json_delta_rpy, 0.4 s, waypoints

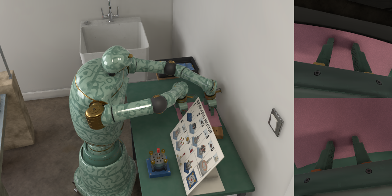R 519 136 15, 13 4 -99, 32 -95 0, 37. L 690 193 15, 15 4 -99, 31 -95 1, 37. Base. Camera 601 -1318 1335, -16 76 -63, 98 19 -2

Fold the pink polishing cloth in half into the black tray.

{"right": {"position": {"x": 0.2, "y": 0.2, "z": -2.1}, "rotation": {"roll": 0.2, "pitch": 0.1, "yaw": 0.0}, "grip": 0.24}, "left": {"position": {"x": 0.6, "y": -0.5, "z": -2.8}, "rotation": {"roll": 0.2, "pitch": 0.6, "yaw": 0.0}, "grip": 0.25}, "base": {"forward": 0.2, "left": -0.3, "turn_left": 0.0}}
